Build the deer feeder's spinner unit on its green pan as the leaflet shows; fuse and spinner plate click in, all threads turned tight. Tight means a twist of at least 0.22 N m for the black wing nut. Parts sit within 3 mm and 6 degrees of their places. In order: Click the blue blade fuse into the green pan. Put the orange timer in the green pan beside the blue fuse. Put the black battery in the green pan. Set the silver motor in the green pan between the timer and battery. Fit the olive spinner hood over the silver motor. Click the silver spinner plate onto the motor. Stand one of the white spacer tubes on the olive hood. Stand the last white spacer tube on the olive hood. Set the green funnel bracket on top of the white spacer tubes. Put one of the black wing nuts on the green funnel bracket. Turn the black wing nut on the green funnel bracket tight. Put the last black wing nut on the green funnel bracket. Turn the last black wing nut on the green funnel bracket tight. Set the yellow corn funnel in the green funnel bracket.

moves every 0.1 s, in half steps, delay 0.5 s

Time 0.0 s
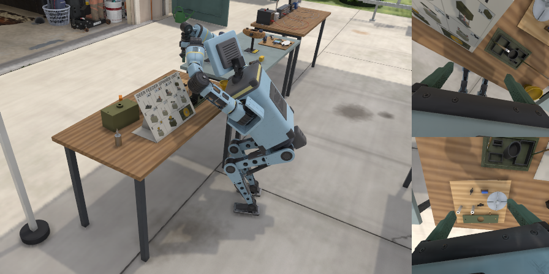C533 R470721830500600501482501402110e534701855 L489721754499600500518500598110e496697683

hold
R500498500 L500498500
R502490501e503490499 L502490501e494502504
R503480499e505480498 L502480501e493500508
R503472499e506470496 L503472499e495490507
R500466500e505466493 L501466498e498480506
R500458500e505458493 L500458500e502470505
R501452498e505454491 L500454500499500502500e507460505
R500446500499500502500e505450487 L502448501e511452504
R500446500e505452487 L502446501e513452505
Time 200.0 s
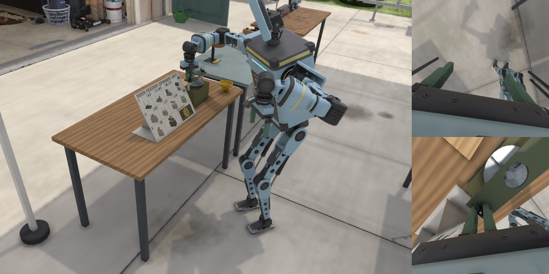C533 R479733769499600500588501548013e532675826 L563689556500600500465500594110e635663556

hold
hold
hold
R502500501500504500519
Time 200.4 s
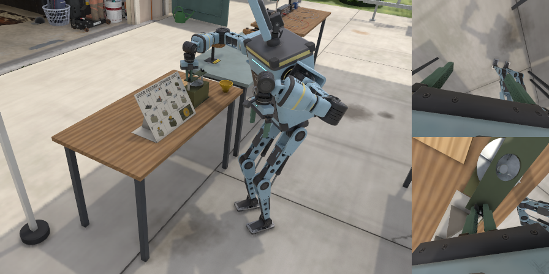C533 R479733769499600500597501523013e532675826 L563689556500600500465500594110e635663556

hold
hold
hold
hold
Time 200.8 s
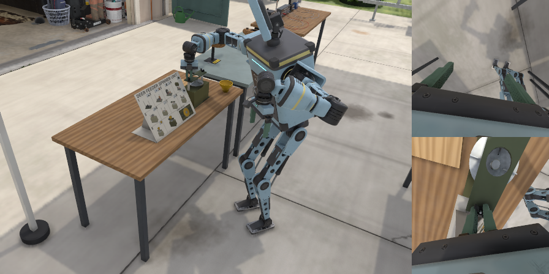C533 R479733769499600500600501508013e532675826 L563689556500600500465500594110e635663556

hold
R500478500
R503458503500502500500
R524454522500510500500
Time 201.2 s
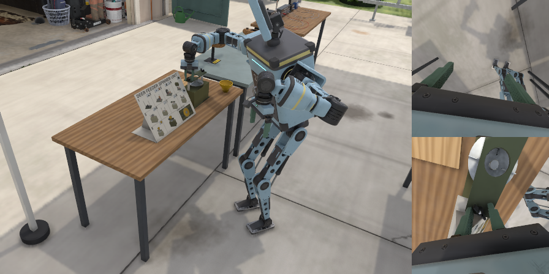C533 R479733770499600500600501506032e532675826 L563689556500600500465500594110e635663556

R548466544498520499500
R566480562498526499500
R576492570500530500540
R577498572501532498540e605476538
R577500572501534498540e609478529
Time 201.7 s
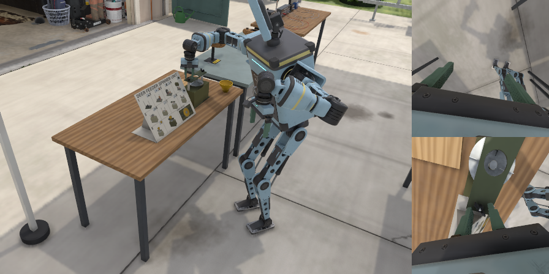C533 R479729770499600500600501506032e533674826 L563689556500600500465500594110e635663556

R577500572498534499540e614480520
R579500573500530500540e621482514
R577500572500524500534
R578504570501516498500
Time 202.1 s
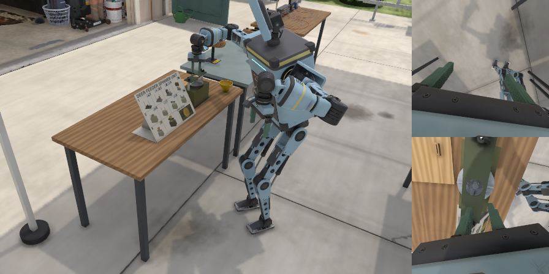C533 R494724784499600500599501485040e555667837 L563689556500600500465500594110e635663556

R573518566501508498500
R568536564e593490482
R562556558e575500482
R557568554e560502482
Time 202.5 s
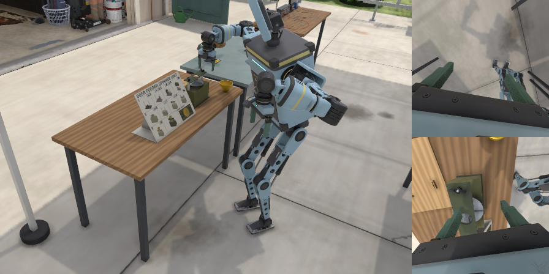C533 R509724797499600500593501464091e574664839 L563689556500600500465500594110e635663556

R554574550e549502484
R554576550e542504486
R554574550e537506488
R552572550e523494491
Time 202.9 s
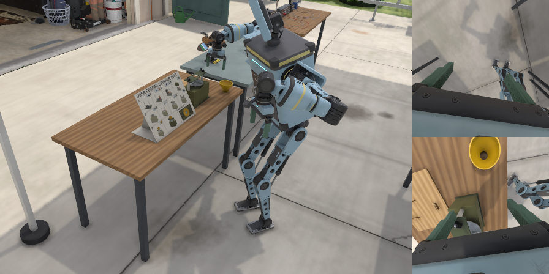C533 R525728812500600500590500457110e597660837 L563689556500600500465500594110e635663556

R541556539e503480497
R531538527e492474499
R514520514e491482501
hold
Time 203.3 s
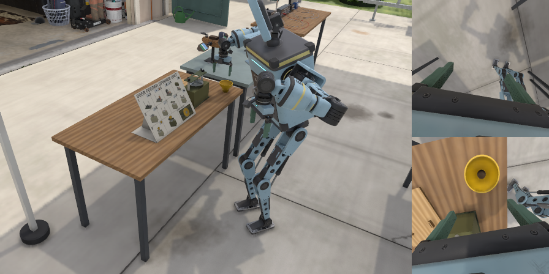C533 R538746824500600500590500457110e610662833 L563689556500600500465500594110e635663556

hold
hold
R498522499
R496544500
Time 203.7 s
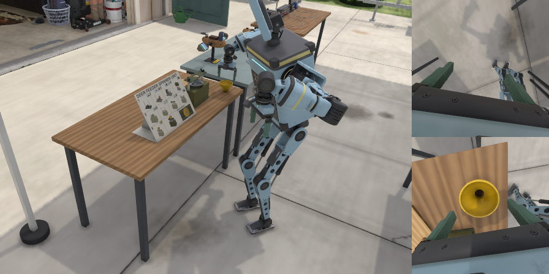C533 R546757832500600500590500457110e610658832 L563689556500600500465500594110e635663556

R496550500
R499540502
R502522501
hold
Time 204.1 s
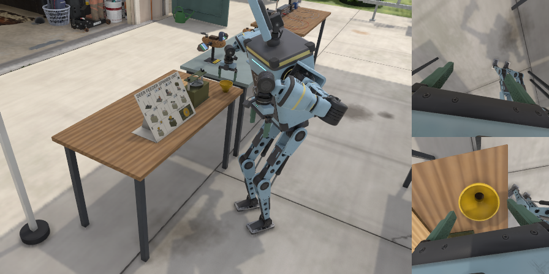C533 R546758832500600500590500457110e610658833 L563689556500600500465500594110e635663556

R500500500
R500500500502500501485
hold
R500500500
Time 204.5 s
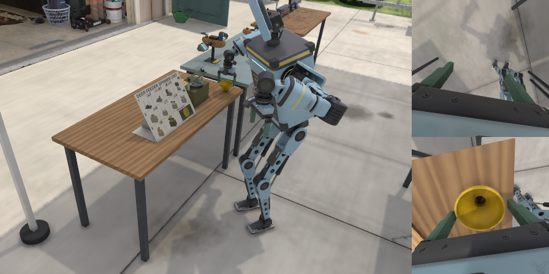C533 R546767832500600500590500457110e605662835 L563689556500600500465500594110e635663556

hold
hold
R500500500500500500495
hold
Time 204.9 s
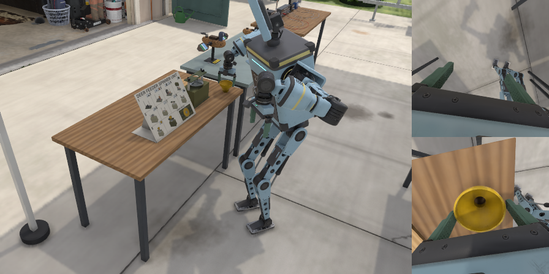C533 R545767832500600501590501457099e605662835 L563689556500600500465500594110e635663556

hold
R500488500
R499472497e515492493
R489450485e515486493
R477434470e508480495
R469424458e500478496
R463422450e493480497
R460420446498498499500e487484501
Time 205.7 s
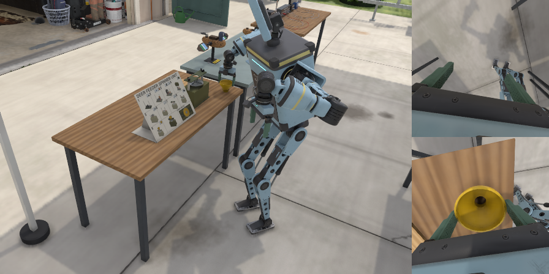C533 R545766832500600501590500457099e605661835 L563689556500600499465500594110e635663556

R462420447498496499500e483488504
R462420449500492500500e478492507
R460422448500488500500e471496508
R460422446500484500500e464500510
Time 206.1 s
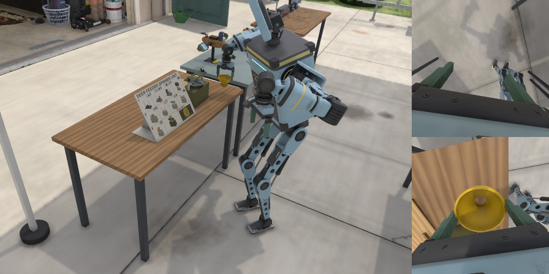C533 R539749824500600501590501457099e607657833 L563689556500600500465500594110e635663556

R460420446498480499500e457502512
R460418446497480501500e450504513
R458422448500480500500e439506515
R451436449500480500500e420510513
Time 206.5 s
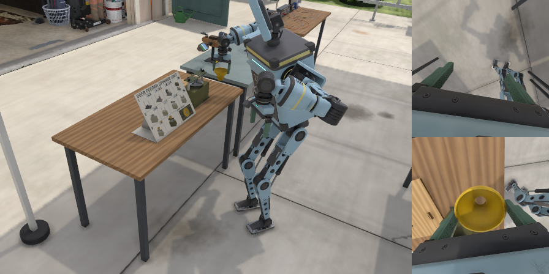C533 R531731813500600501593501462099e602654835 L563689556500600499465500594110e635663556

R439454453500480500500e404516511
R421484461500480500500e393520506
R407514473500480500500e389524499
R403528478499480502500e395532490
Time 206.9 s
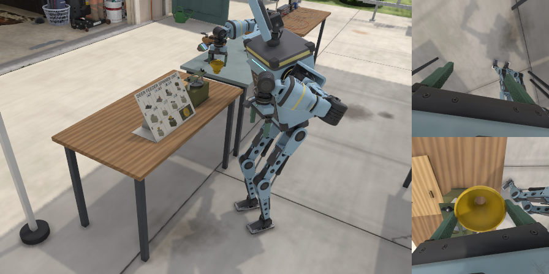C533 R523714801499600501597501476099e591655837 L563689556500600499465500594110e635662556

R407526480499480502500
R425522482499484502500
R449516489501490503500
R474508496
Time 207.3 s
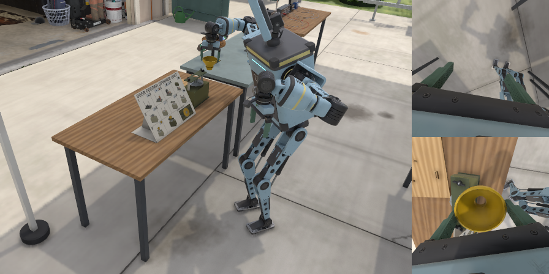C533 R510709794500600501599500489099e575658839 L563689556500600499465500594110e635663556

R492502499
hold
hold
R499514502498500499500
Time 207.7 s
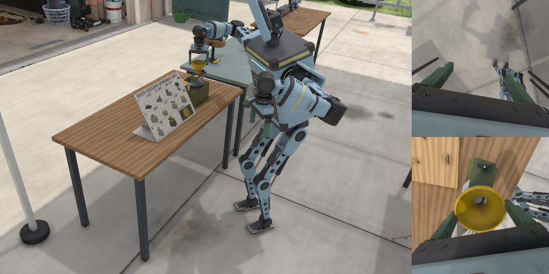C533 R491714789499600500600501502099e553665836 L563689556500600499465500594110e635663556

R499528502
R501530503
R499524502
R500524500
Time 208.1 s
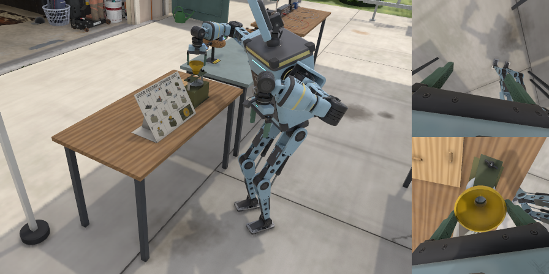C533 R490715789499600501600501503099e552666835 L563689556500600500465500594110e635663556

R500524500
R500514500
R500504500
hold
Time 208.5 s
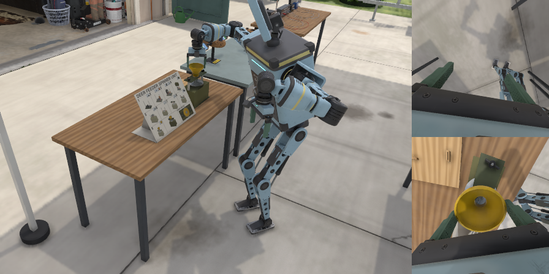C533 R490720789499600500600501503099e553665836 L563689556500600500465500594110e635663556

hold
R500502500500500500511
hold
hold
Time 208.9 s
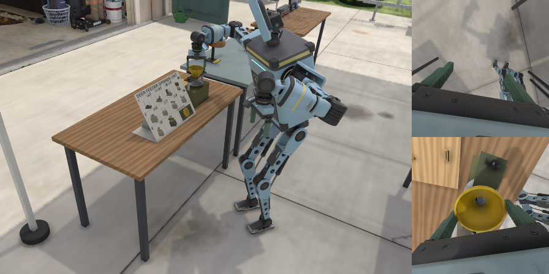C533 R490724789499600500600501503099e552666836 L563689556500600500465500594110e635663556

hold
hold
hold
R500482500
R503462497
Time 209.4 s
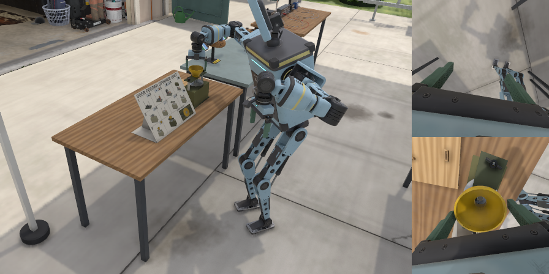C533 R490724789499600500600501503110e552666836 L563689556500600500465500594110e635663556

R518444486
R536436473
R553436462
R564442456
R567448453
R563452453
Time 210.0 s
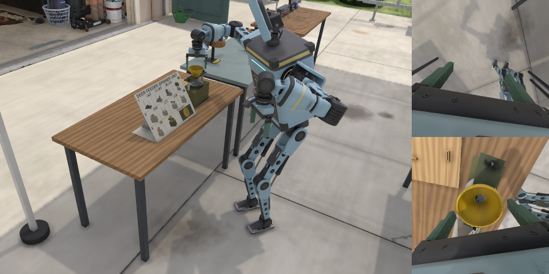C533 R490719789499600500600501503110e553665836 L563689556500600500465500594110e635663556

R551462462499498497500
R535474475
R518486487
hold
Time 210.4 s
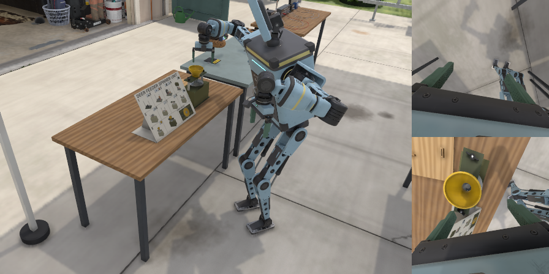C533 R502705781498600500600502503110e555664836 L563689556500600500465500594110e635663556

R501500498
hold
hold
hold
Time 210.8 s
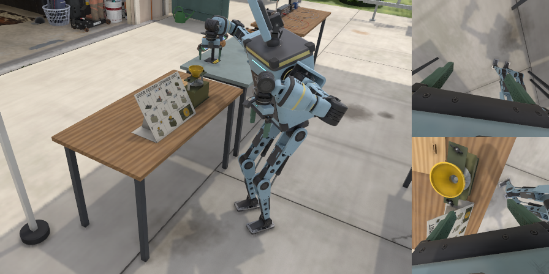C533 R512698774499600500600501503110e554664836 L563689556500600500465500594110e635663556

hold
hold
hold
hold
